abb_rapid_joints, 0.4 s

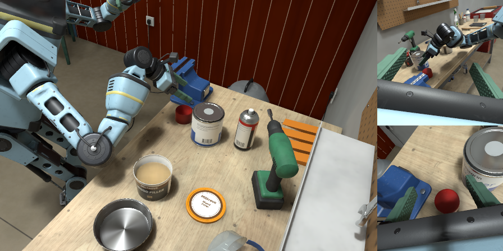R joints 65 49 -27 128 -147 94 49, 547 -304 1032, 76 -7 -65, -11 -99 -2, 85. L joints 78 30 -24 114 -66 64 -50, 436 49 1220, -7 -100 -7, -91 9 -39, 110. Torso joints 427. Camera 275 -1130 1658, 25 70 -67, 96 -29 5
T_ROB_R: MoveAbsJ [64.8,48.9,-27.4,128.3,-146.8,94.3,49.5], vmax, fine, tool0;
T_ROB_R: g_MoveTo 85.0;
T_ROB_L: MoveAbsJ [77.6,29.9,-24.0,114.0,-66.3,63.8,-50.1], vmax, fine, tool0;
T_ROB_L: g_MoveTo 110.0;
Set_torso [427.0];

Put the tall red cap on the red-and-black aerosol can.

T_ROB_R: MoveAbsJ [57.2,49.7,-29.0,127.9,-153.0,87.2,51.0], vmax, fine, tool0;
